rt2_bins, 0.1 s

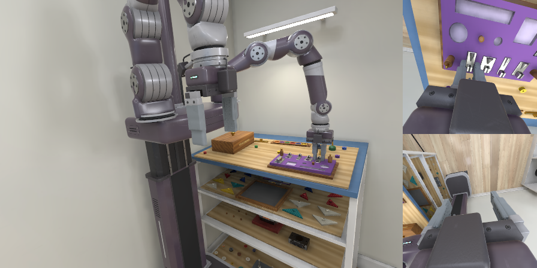R 332 -246 315, 0 0 -100, 0 -100 0, 94. L 398 392 47, 0 0 -100, -100 0 0, 20. Base. Camera 567 -549 405, -66 72 -23, 75 65 -11

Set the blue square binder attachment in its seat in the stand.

0 128 128 128 128 128 128 0 128 129 129 128 128 128 185 128 128 128
